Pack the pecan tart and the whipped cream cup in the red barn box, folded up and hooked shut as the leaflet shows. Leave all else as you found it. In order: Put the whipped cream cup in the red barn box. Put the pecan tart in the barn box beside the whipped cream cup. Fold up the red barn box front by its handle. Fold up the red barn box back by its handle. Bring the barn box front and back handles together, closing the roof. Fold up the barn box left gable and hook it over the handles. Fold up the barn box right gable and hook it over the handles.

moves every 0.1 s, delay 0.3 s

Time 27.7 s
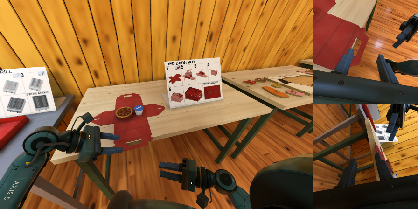C536 R504612300403512522494403523040e596602224 L472595319573561532540500408051e403603244

R500500500 L505520504
hold
hold
L500500500
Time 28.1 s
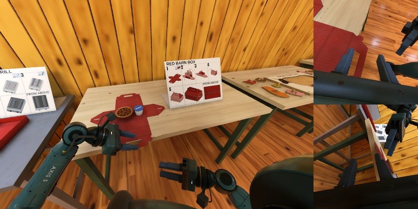C536 R504612300403512522493403523040e596602224 L479603323574561528535500406051e408605248

L500502500
L502511498
L504520497500501500500
L503521497
L502515498
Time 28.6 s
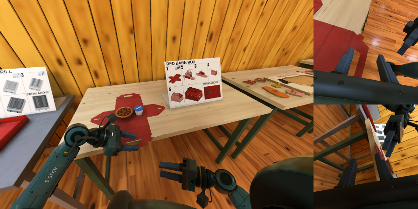C536 R504612300403512522493403523040e596602224 L479604323574561528536500407051e408605247

L502509494
L503503489
L503500487e501504491
L504499486
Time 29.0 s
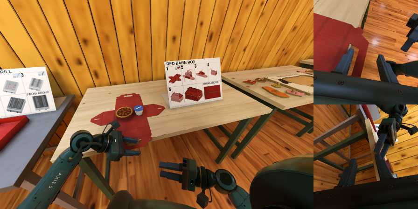C536 R504612300403512522493403523040e596602224 L480611321574561528535500406051e409607244

L506500482
L507500476
L507500472
L508500470
